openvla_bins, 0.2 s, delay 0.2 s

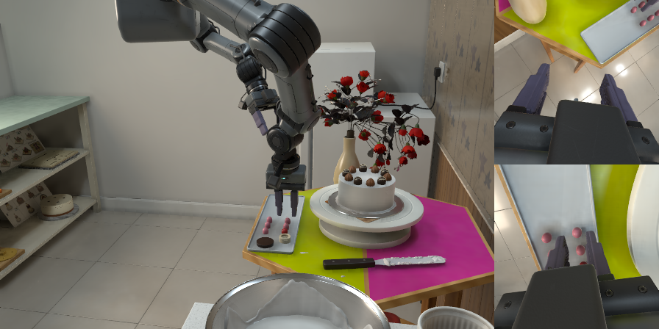R 103 116 1183, 6 88 47, 98 4 -20, 27. L 86 -113 1421, 38 90 -22, -82 21 -52, 70. Base. Camera 553, -3 -94 -33

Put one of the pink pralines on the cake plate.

129 142 133 129 128 128 64 128 128 128 128 128 128 191 128 128 128
